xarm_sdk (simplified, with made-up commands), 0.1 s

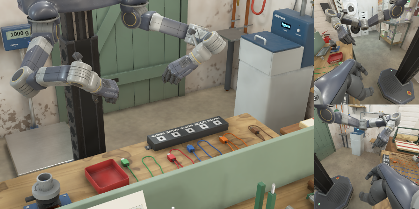R 465 -140 191, -51 5 -86, 8 100 1, 24, tips 15 19 124, 15 74 125, 6 43 74, -10 40 66, -21 39 60. L 456 161 193, -51 0 -86, 0 100 0, 24, tips 15 -20 125, 15 -74 125, 6 -43 74, -10 -40 66, -21 -39 60. Base. Camera 1728 -681 900, -75 46 -48, 52 85 0
right.set_servo_cartesian([464.9, -139.9, 191.3, 179.5, -31.1, 175.4])
right.set_gripper_position(217)
right.move_thumb(14.7, 19.2, 124.4)
right.move_index(15.1, 74.1, 125.2)
right.move_middle(6.1, 43.3, 74.3)
right.move_ring(-9.7, 40.4, 66.2)
right.move_little(-21.2, 39.2, 59.8)
left.set_servo_cartesian([456.3, 160.6, 193.0, -179.9, -30.7, 179.8])
left.set_gripper_position(209)
left.move_thumb(15.3, -20.1, 124.5)
left.move_index(15.1, -74.0, 125.1)
left.move_middle(5.9, -43.3, 74.2)
left.move_ring(-9.6, -40.1, 66.5)
left.move_little(-21.1, -39.3, 59.9)
base.move(0.0, 0.0, 0.0)

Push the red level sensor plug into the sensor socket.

right.set_servo_cartesian([468.7, -138.1, 189.6, 179.8, -31.3, 175.3])
right.set_gripper_position(216)
right.move_index(14.5, 73.9, 125.2)
right.move_middle(6.0, 43.3, 75.0)
right.move_ring(-9.7, 40.7, 66.2)
right.move_little(-20.9, 39.8, 59.5)
left.set_servo_cartesian([460.1, 162.3, 190.8, -179.8, -31.0, 179.7])
left.set_gripper_position(212)
left.move_thumb(15.4, -19.7, 124.5)
left.move_index(15.0, -74.1, 125.1)
left.move_middle(5.8, -43.4, 74.3)
left.move_ring(-9.7, -40.8, 66.1)
left.move_little(-20.9, -39.3, 60.0)
base.move(28.5, 16.4, -0.4)
